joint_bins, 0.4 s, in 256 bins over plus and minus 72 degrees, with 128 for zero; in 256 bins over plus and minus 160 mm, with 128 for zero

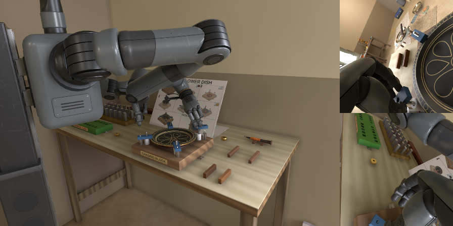R joints 89 45 -105 138 33 -43 68, 328 101 153, 0 0 -100, 37 93 0, 37, tips 17 20 123, 26 73 124, 6 73 125, -13 40 67. L joints 41 34 -41 96 87 -66 -77, 561 -13 115, 29 -28 -92, 44 89 -12, 17, tips 17 -29 123, 25 -65 125, 6 -62 124, -14 -43 56. Torso joints 686. Base. Camera -26 -775 469, 48 82 -29, 85 -52 -4

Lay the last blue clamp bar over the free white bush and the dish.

128 128 128 128 128 128 128 97 128 128 128 128 128 128 128 128 128 128 128 128 127 127 127 126 128 129 126 7 127 128 128 128 129 128 128 127 129 128 128 128 128 128 128 128
